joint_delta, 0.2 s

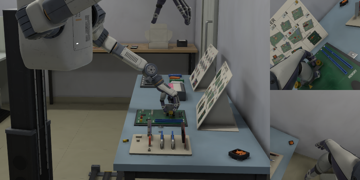R joints 112 18 -78 112 -100 102 -89, 451 17 1336, 0 0 -100, 100 0 0, 96, tips 15 -12 123, 21 106 124, 4 106 125, -13 107 122, -28 104 102. L joints -46 62 17 85 93 -22 -31, 329 602 850, 1 0 -100, -100 -2 -1, 26, tips 16 -27 124, 23 -71 126, 6 -66 125, -10 -40 66, -21 -39 60. Torso joints 844. Base. Camera 749 -1410 1431, -28 93 -23, 96 29 0

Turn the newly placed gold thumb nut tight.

R501504502504502501501500 L467508493567362529660497t499500500i500505499m500500500r500500500l500500500 B500500500
